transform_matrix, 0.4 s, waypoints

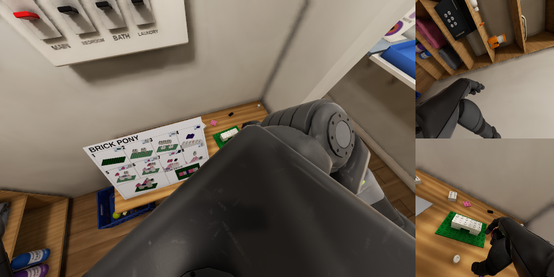R 145 -423 816, 10 17 -98, 87 -50 0, 46, tips 15 4 124, 15 85 121, 6 44 74, -10 40 66, -21 39 60. L 533 357 1129, 97 -21 14, -25 -88 40, 96, tips 15 12 123, 21 -106 124, 4 -106 125, -13 -107 122, -28 -104 102. Base. Head -44 62. Camera 36 -44 1437, 34 -33 -88, -69 -72 0
right matrix: 0.491 0.866 0.096 0.145 0.848 -0.500 0.174 -0.423 0.199 -0.004 -0.980 0.816; gripper: 0.046; thumb: 0.015 0.004 0.124; index: 0.015 0.085 0.121; middle: 0.006 0.044 0.074; ring: -0.010 0.040 0.066; little: -0.021 0.039 0.060
left matrix: -0.037 -0.247 0.968 0.533 0.419 -0.883 -0.210 0.357 0.907 0.398 0.136 1.129; gripper: 0.096; thumb: 0.015 0.012 0.123; index: 0.021 -0.106 0.124; middle: 0.004 -0.106 0.125; ring: -0.013 -0.107 0.122; little: -0.028 -0.104 0.102
base: 0.000 0.000 0.000
head: -0.768 1.081

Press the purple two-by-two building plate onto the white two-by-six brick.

right matrix: 0.601 0.799 0.008 0.074 0.799 -0.601 0.015 -0.435 0.017 -0.003 -1.000 0.785; gripper: 0.030; thumb: 0.016 0.016 0.109; index: 0.016 0.077 0.107; ring: -0.010 0.040 0.065
left matrix: -0.035 -0.246 0.969 0.533 0.419 -0.884 -0.210 0.357 0.907 0.398 0.134 1.128
base: 0.000 0.000 0.001
head: -0.766 1.080
